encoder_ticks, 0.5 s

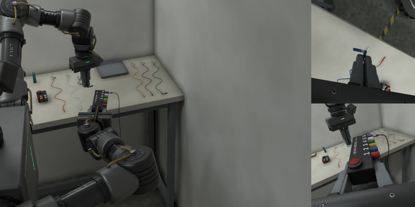R joints 98 -17 -104 102 2 -37 -76, 345 360 180, 17 97 -17, 99 -17 -1, 36. L joints 3 125 -19 105 -68 30 -142, 313 631 126, -3 -1 -100, -91 -41 3, 3. Torso joints 595. Camera 299 -1111 1175, 14 82 -55, 99 -17 -1
3163,1853,869,3208,2066,1628,1178,36,2083,3466,1834,3243,1278,2394,432,3,595

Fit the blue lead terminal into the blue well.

3164,1854,870,3208,2066,1629,1179,0,1981,3614,1912,3065,1222,2759,816,0,594
